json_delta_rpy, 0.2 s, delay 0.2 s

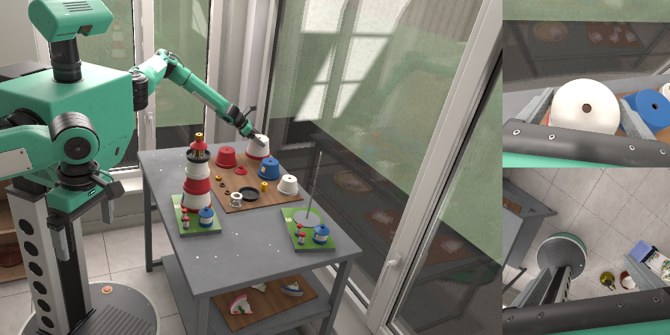R 414 -356 427, 0 0 -100, 0 -100 0, 110. L 376 843 127, 70 36 -62, 46 -89 0, 96. Base. Camera 874 -805 945, -27 83 -50, 93 36 11

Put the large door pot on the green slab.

{"left": {"position": {"x": 4.6, "y": -27.9, "z": 37.2}, "rotation": {"roll": 0.1, "pitch": 0.4, "yaw": 2.2}, "grip": 0.79}}
